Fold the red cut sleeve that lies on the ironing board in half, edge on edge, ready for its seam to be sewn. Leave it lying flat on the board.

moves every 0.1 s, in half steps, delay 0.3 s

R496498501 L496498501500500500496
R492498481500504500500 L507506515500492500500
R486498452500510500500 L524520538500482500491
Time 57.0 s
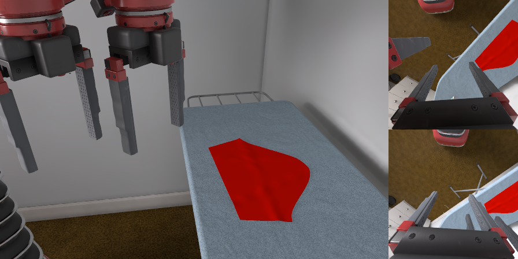C529 R457553330500600500561500579080e409491322 L484554339500600500562500579080e458492380

R481498428500516500500 L544536564500470500500
R478498425500516500500 L554550585498460500495
R482498444500512500500 L559556598498454500500
L559556608498452498495
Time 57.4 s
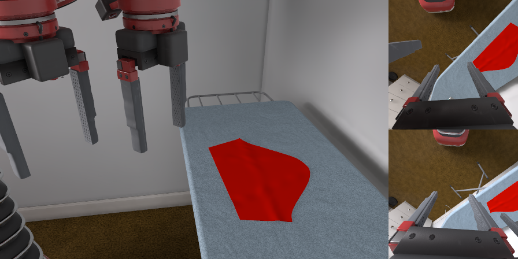C529 R456553324500600500565500576080e407491318 L488557344500600500554500584071e460494384

L558554611500454498500
R498496500 L554556611500454498494
L552556612500452500500
L548556613498452500495
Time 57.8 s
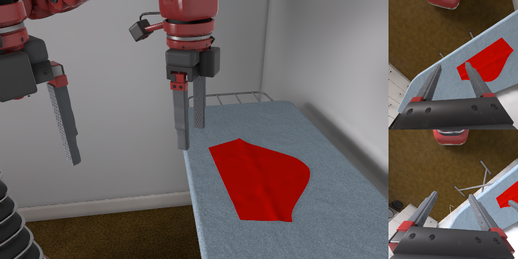C529 R454553316500600500569500572080e405492314 L498566359500600499532501595061e463499394

L544554613498452498500
L539554617500454498495
R496498501 L535554617500454498500
L532554616500454498496
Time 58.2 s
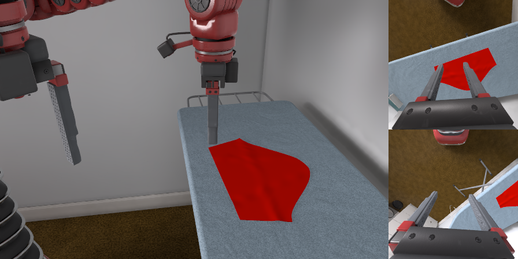C529 R454553316500600500569500572080e405491314 L508578381500600498500502600050e467507411

L527552609500456500500
L521548600500458500500
L515540581500466500500
L509528562500474498500
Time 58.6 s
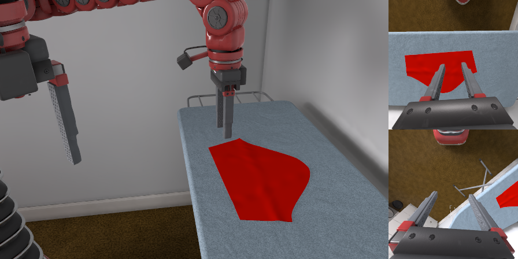C529 R454553317500600500569500572080e405491314 L514586399501600498476502597041e469510421

L503516536500484498500
L500506518500492498497
L497500505500498500497
L498498500500500500497
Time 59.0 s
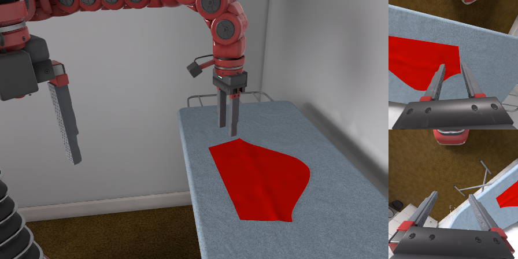C529 R454553317500600500569500572080e405491314 L517594413501600498457502590041e470513430

hold
hold
hold
hold
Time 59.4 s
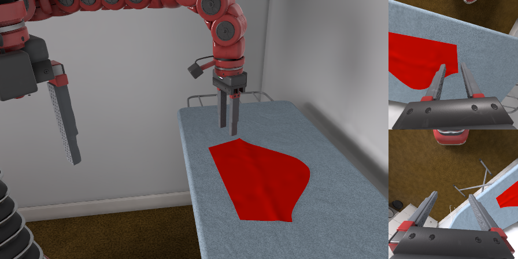C529 R454553316500600500569500572080e405491314 L517595414501600498455503589038e470514432

hold
R496496499 L494494499
R494496499
L494494499
hold
L496496499
hold
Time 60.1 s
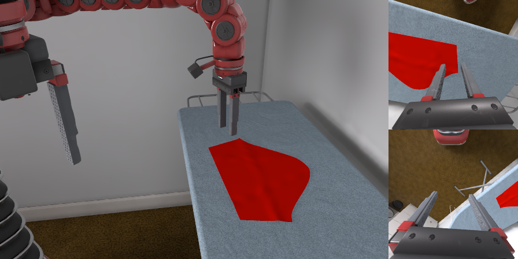C529 R453553316500600500569500572080e405492313 L517594414501600498455503589038e470514432

hold
L500518498
L502540498
L502552498
L502546500
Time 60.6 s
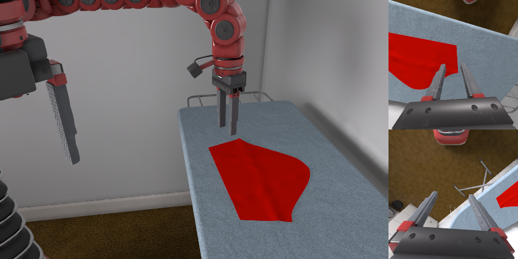C529 R453553316500600500569500572080e405492313 L517594414501600498455503589038e470514432

L502532500
L498520500
L496512501
L496506501
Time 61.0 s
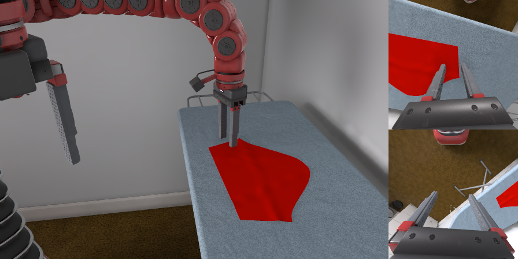C529 R453553316500600500569500572080e405492313 L518603414501600497455502589038e472517430

hold
hold
hold
L498502498500500500495
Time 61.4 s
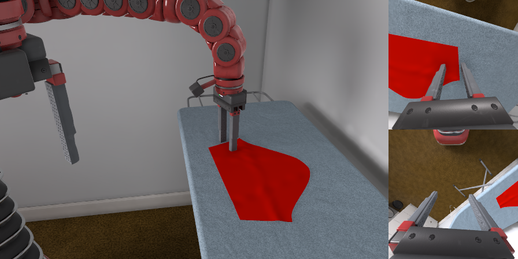C529 R453553316500600500569500572080e405492313 L518605414501600498455503589038e472519430

L499500496500500500489
hold
L499500496500500500490
L499500496
L499500496502500500494
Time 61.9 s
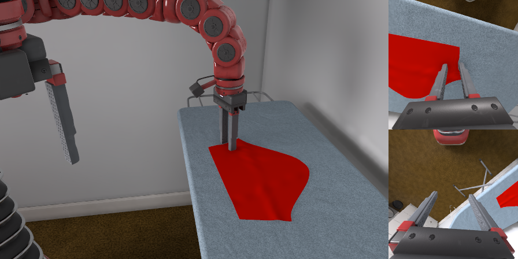C529 R453553316500600500569500572080e405492313 L518605413501600498455503589027e472519430

L499500496
L499500496
hold
hold
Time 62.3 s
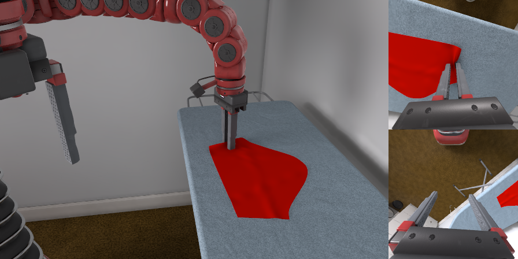C529 R453553317500600500569500572080e405492313 L518605413501600498455502589013e473519429

hold
L500500498500500500494
L499500496500500500494
L499500496500500498494
hold
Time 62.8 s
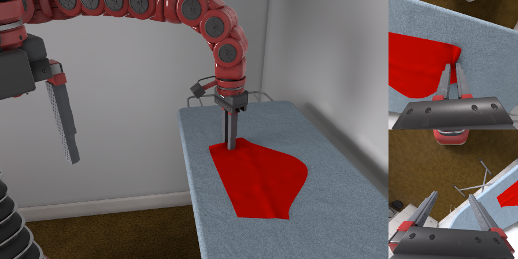C529 R453553317500600500569500572080e405492314 L518605413501600498455502589013e473519428

hold
hold
hold
hold
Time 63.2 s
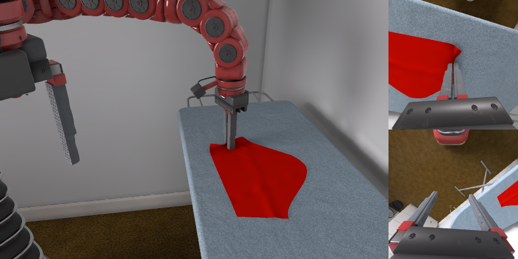C529 R453553316500600500569500572080e405492313 L519605412502600498455502589003e473519428

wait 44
L498498500
hold
L498494498
L497480495500502500500
L500462488
L501440477500506498500
L503428467501510496500
L508422451503516493500
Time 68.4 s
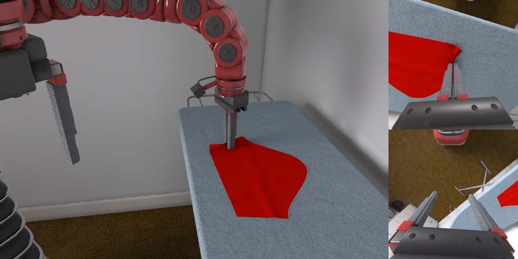C529 R453553316500600500569500572080e405492313 L519604412501600498456502590003e473519428

L512424440502520491500
L510434429503522493500
L511444424502524491500
Re504502499 L514456419502524491500e507500437
